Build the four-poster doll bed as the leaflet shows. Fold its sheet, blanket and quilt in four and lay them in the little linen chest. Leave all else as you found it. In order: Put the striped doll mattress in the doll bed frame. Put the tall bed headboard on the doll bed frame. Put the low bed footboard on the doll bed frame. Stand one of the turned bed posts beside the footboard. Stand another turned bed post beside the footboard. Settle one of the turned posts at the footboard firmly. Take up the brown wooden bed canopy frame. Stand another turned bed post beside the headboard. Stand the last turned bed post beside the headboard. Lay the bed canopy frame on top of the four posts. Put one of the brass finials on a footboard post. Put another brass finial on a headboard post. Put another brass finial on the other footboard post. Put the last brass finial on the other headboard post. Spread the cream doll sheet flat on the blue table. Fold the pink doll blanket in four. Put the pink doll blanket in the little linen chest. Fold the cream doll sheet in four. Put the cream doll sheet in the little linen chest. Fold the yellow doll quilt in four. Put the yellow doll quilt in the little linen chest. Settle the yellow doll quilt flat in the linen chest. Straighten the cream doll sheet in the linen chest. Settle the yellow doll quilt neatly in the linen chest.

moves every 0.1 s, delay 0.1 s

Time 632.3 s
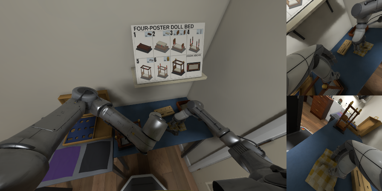C546 R571693350500600500401500485037t514525634i525578635m507578635r489544570e613625275 L519641320500600500486500401032t515473634i525425635m507425635r489457572e431586324 E496545

R506500500i500501500r500500501
R504501499
R502503499
R500503499
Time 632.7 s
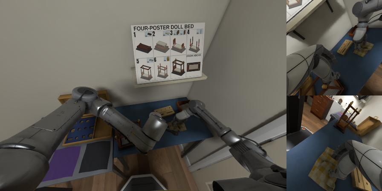C546 R574693351500600500401500485041t514522634i525579635m507579635r489544571e614624275 L519641320500600500486500401032t515473634i525425635m507425635r489457572e431586324 E496545

hold
hold
hold
R499501499
R500502499
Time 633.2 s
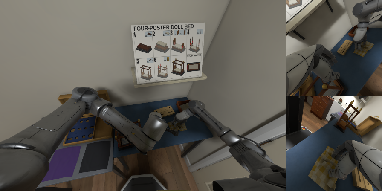C546 R574694351500600500401500485041t514522634i525579635m507579635r489544571e613625275 L519641320500600500486500401032t515473634i525425635m507425635r489457572e431586324 E496545

R499502499
R499502499
R499502499
R500502499i500501500
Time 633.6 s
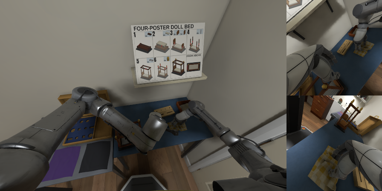C546 R574695351500600500401500484041t514522634i525579635m507579635r489544571e613625275 L519641320500600500486500401032t515473634i525425635m507425635r489457572e431586324 E496545

Rt500504500i500499500m500499500r500500499
Rt500507500i500497500m500497500r500500497
Rt500506500r500500497
Rt500505500i500497500r500500497
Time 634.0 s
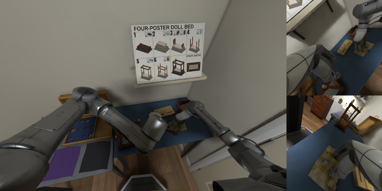C546 R574696351500600500401500484035t515526634i525578635m507577635r489544569e613625276 L519641320500600500486500401032t515473634i525425635m507425635r489457572e432586325 E496545

R500501499t499501500i500499500r500500499
R501499499t499498500i500501500m500501500r500500502
Rt499492500i500505500m500505500r500500503
R502498499t499495501i500501501m500502501r500500503
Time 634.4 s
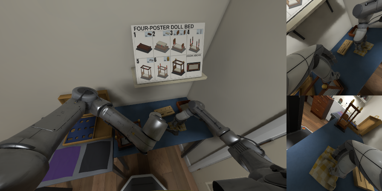C546 R575695351500600500401500484036t514525634i525578635m507578635r489544570e613625275 L519641320500600500486500401032t515473634i525425635m507425635r489457572e431586324 E496545

R502498499t499494501i500504501m500503501
Ri500502500
R501499499t499495500i500505500m500505500
R501499499t500501500i500499500m500500499
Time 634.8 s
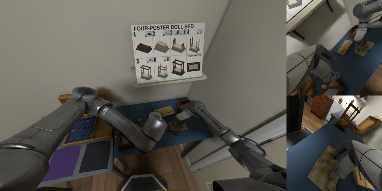C546 R575695351500600500401500485046t513519635i526582636m507582636r489544571e613624275 L519641320500600500486500401032t515473634i525425635m507425635r489457572e431586324 E496545

R502499499t500499500i500502500m500502500
Ri500500499m500501500
R501499499t499496499i500504499m500504500
R501499499t500499499i500500501m500501500
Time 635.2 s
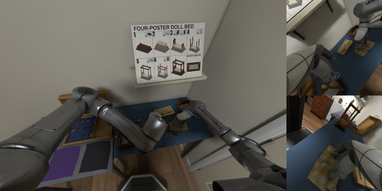C546 R576695351500600500401500485049t513518634i526584635m507584635r489544571e614624275 L519641320500600500486500401032t515473634i525425635m507425635r489457572e431586324 E496545

R502499500t500497500i500503501m500503500
Rt500499500i500501500m500501500
R501499499t499496500i500505499m500504500
R501499499t499493500i500508500m500507500
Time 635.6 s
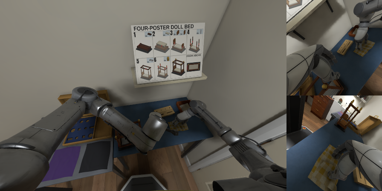C546 R577695351500600500401500485055t513516634i526587635m507586635r489544571e614624276 L519641320500600500486500401032t515473634i525425635m507425635r489457572e431586324 E496545

Ri500506500
hold
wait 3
R499497499
R499495499
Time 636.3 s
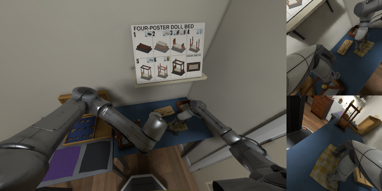C546 R577695351500600500401500485067t512510634i526593635m507592635r489544571e614624276 L519641320500600500486500401032t515473634i525425635m507425635r489457572e431586324 E496545

R498495499
R496497499
R495498499
R495499499
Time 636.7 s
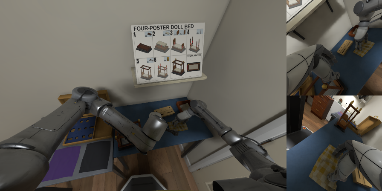C546 R577694351500600500401500485067t512509634i526593635m507593635r489544571e614624275 L519641320500600500486500401032t515473634i525425635m507425635r489457572e431586324 E496545

R497501499
R499502499
hold
hold
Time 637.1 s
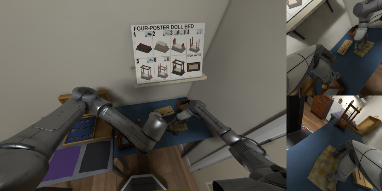C546 R576695351500600500401500485067t512509634i526593635m507593635r489544571e614624276 L519641320500600500486500401032t515473634i525425635m507425635r489457572e431586324 E496545

R499499499
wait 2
R499501499
R499503499
R499504499
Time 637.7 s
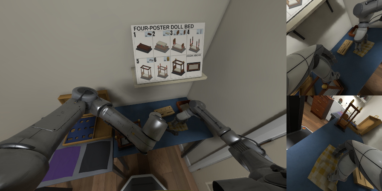C546 R576696352500600500401500485067t512509634i526592635m507592635r489544571e613624276 L519641320500600500486500401032t515473634i525425635m507425635r489457572e431586324 E496545

R499504498500500500500
hold
R500504499m500501501
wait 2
R500503498
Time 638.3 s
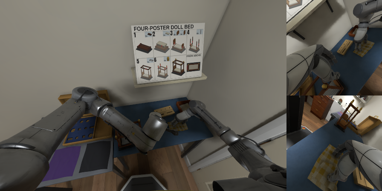C546 R576696352499600500401499485067t512509634i526592635m507592635r489544571e613624276 L519641320500600500486500401032t515473634i525425635m507425635r489457572e432586325 E496545

Rm500502501
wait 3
R500503499499500500500
R500503499499500501500
Rm500502501
R500504498t500502500i500499500m500499500
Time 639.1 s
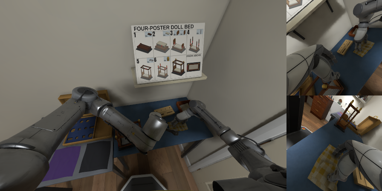C546 R576695352498600500401498485067t512509634i526593635m507593635r489544571e613624277 L519641320500600500486500401032t515473634i525425635m507425635r489457572e432586325 E496545

R501504498t500507500i500497500m500497500r500500498
Rt500508500i500496500m500496500r500500497
R502503499t500508500i500496500m500496500r500500497
R502503499t500508500i500496500m500496500r500500497
